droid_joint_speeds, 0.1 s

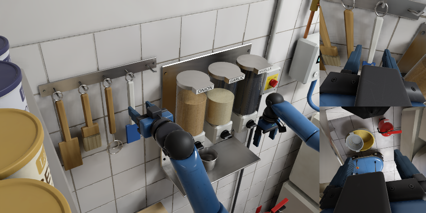R joints 0 46 57 0 -102 0, 683 -216 1011, 0 0 -100, 0 -100 0, 94. L joints 29 40 113 30 -74 -13, 686 429 1417, 99 0 -12, 0 -100 0, 50. Torso joints 766. Camera 14 743 1947, 71 -41 -58, -49 -87 0

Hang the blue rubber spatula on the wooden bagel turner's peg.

[0.00, 0.00, 0.00, 0.00, 0.00, 0.00, 0.00, -0.02, -0.03, -0.01, 0.10, 0.44, -0.08, 0.47, 0.000]
